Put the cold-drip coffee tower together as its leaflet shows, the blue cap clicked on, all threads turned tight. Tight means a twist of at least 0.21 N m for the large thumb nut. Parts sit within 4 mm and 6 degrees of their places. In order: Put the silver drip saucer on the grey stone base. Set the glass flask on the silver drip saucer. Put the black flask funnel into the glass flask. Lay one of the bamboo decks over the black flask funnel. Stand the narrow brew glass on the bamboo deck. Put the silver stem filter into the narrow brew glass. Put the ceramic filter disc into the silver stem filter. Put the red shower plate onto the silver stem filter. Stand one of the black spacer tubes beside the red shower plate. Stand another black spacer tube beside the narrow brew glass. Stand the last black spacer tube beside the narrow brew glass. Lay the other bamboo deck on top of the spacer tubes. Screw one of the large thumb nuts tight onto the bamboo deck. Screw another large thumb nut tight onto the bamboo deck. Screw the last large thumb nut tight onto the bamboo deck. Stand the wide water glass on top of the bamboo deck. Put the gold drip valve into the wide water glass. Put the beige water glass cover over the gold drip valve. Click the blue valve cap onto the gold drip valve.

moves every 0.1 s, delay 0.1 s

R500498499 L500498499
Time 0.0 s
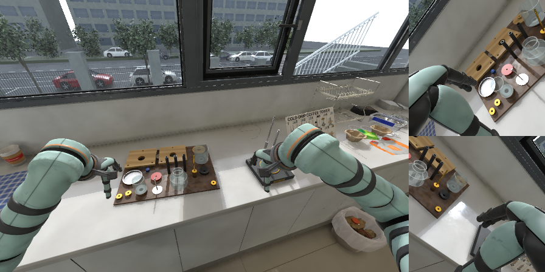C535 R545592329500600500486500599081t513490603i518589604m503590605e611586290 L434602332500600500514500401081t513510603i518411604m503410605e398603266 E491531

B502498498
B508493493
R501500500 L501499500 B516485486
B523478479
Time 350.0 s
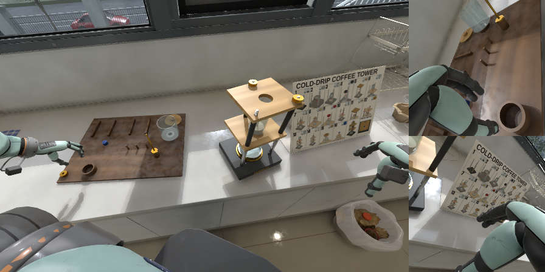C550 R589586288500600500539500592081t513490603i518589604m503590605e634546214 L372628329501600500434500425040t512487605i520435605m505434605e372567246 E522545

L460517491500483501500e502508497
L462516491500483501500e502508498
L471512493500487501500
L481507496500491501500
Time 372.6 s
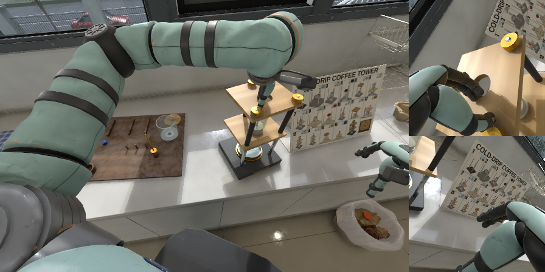C551 R588585287500600500539500592081t513490603i518589604m503590605e633545213 L540573335500600499462499407030t515477603i520435606m505434605e457534329 E522545

L498499488t499511501
L495499488t497513501
L491499489t495515501
L488499493t493514501
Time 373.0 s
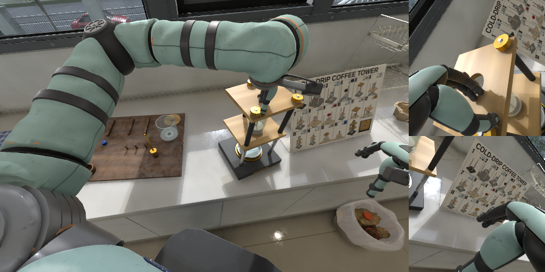C551 R588585287499600500539500592081t513490603i518589604m503590605e632545213 L540573331500600500462500407036t519482604i520435606m505434605e458533328 E522545

L487499498t492510500e491506502
L488499502t492506500e492507502
L491499505t494500499e494504501
L495499507t497497500e494503501
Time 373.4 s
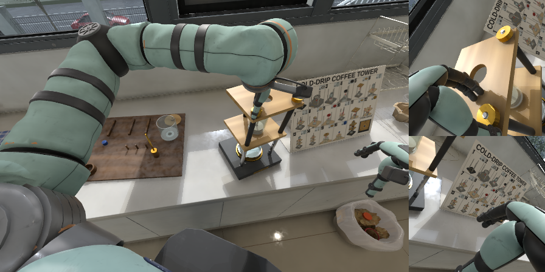C551 R589585287500600500539500592081t513490603i518589604m503590605e633545213 L536573331500600500462500407048t511495605i520435606m505434605e455534329 E522545

L497499508t501494500
L500499508t503492500
L503499509t504490500
L506499509t505488500
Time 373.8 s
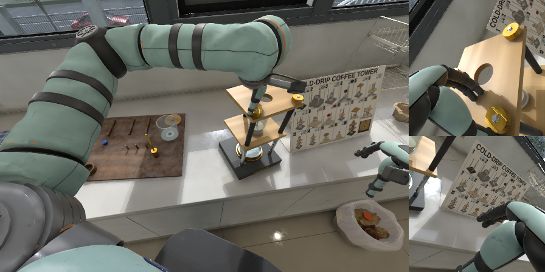C550 R589585287500600500539500592081t513490603i518589604m503590605e633546213 L536573335500600499462499407049t508496604i520435606m505434605e453535330 E522545

L509499506t507486500
L511499501t510487500
L511499496t510491500
L509499492t510496500
